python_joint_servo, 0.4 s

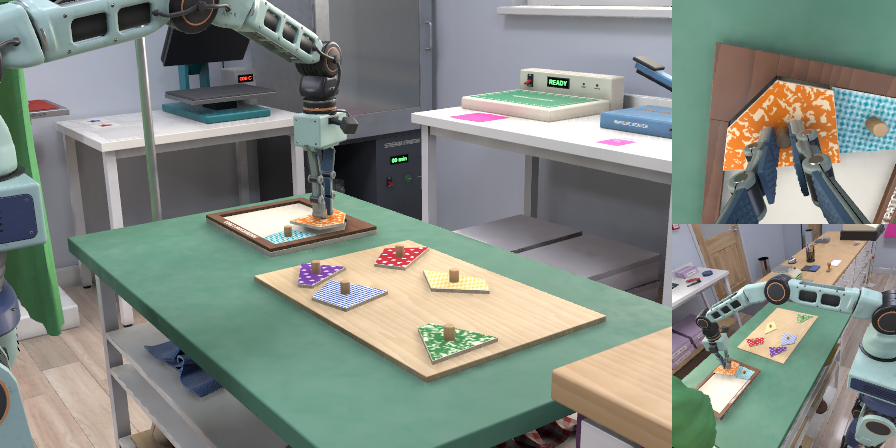R joints -11 74 16 43 -16 65 87, 685 193 56, -1 1 -100, -91 -42 0, 13. Torso joints 458. Base. Camera -133 -1168 477, 51 82 -28, 84 -54 -4
arm.servo_j([-0.186, 1.300, 0.272, 0.745, -0.280, 1.128, 1.524])
arm.gripper.move(0.013)
torso.move(0.458)
base.move(0.000, 0.000, 0.000)

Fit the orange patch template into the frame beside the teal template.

arm.servo_j([-0.194, 1.301, 0.256, 0.778, -0.289, 1.078, 1.549])
arm.gripper.move(0.000)
